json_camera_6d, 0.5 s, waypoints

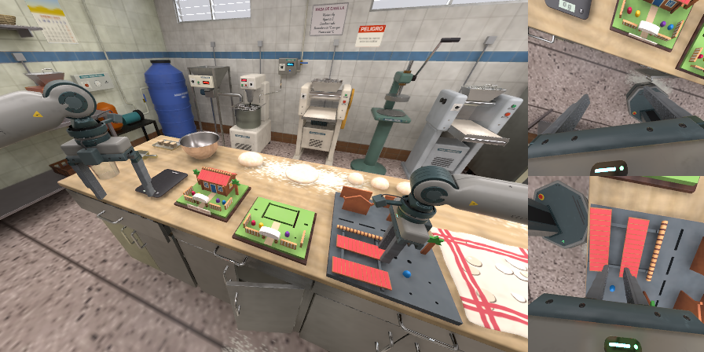R 369 232 537, 0 82 57, 37 -53 76, 35. L -410 50 522, 0 82 57, 100 -5 7, 128. Base. Camera 593, 0 -82 -58
{"right": {"position": [0.369, 0.232, 0.537], "rotation": [-0.929, -0.216, 0.302, 0.371, -0.532, 0.761], "gripper": 0.035}, "left": {"position": [-0.410, 0.050, 0.522], "rotation": [-0.088, -0.572, 0.816, 0.996, -0.051, 0.072], "gripper": 0.128}, "base": [0.000, 0.000, 0.000]}

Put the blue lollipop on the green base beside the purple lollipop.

{"right": {"position": [0.448, 0.278, 0.531], "rotation": [-0.928, -0.211, 0.306, 0.372, -0.532, 0.761], "gripper": 0.035}, "left": {"position": [-0.410, 0.050, 0.521], "rotation": [-0.088, -0.572, 0.815, 0.996, -0.050, 0.072], "gripper": 0.128}, "base": [0.000, 0.000, 0.000]}
